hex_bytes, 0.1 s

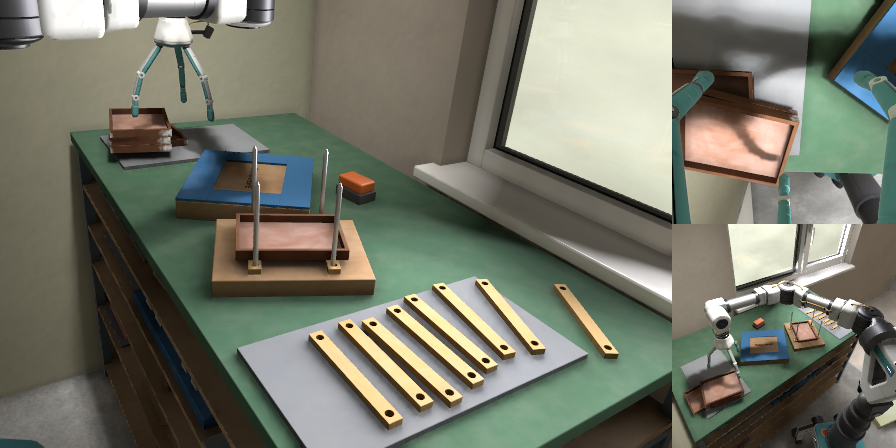R -337 371 1295, 0 100 0, 7 0 -100, 175, tips 0 -95 200, 82 47 199, -82 47 199. Base. Camera 1290, 4 44 90, 100 -8 0

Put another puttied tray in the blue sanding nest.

80080080080080080000080080080080080080080080080080D7FA870
